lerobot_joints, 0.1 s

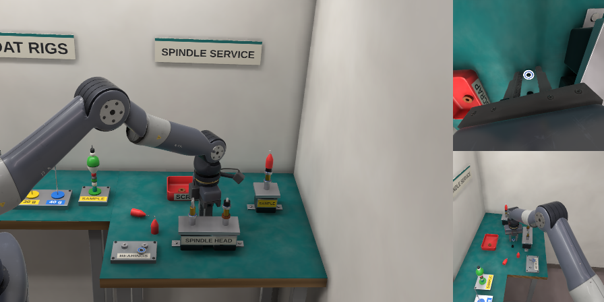R joints -15 67 50 0 63 18, 646 160 12, -1 0 -100, -4 -100 0, 32. Torso joints 490. Base. Camera 186 -1042 921, 34 81 -48, 93 -36 6
{"j1.pos": -15.2, "j2.pos": 66.7, "j3.pos": 50.4, "j4.pos": 0.2, "j5.pos": 63.3, "j6.pos": 17.6, "grip.pos": 29, "t1.pos": 489.6, "forward.pos": 0.0, "left.pos": 0.0, "turn_left.pos": 0.0}

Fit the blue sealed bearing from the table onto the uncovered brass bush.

{"j1.pos": -15.1, "j2.pos": 66.7, "j3.pos": 50.3, "j4.pos": 0.2, "j5.pos": 63.4, "j6.pos": 17.6, "grip.pos": 0, "t1.pos": 489.6, "forward.pos": -0.1, "left.pos": 0.0, "turn_left.pos": 0.0}
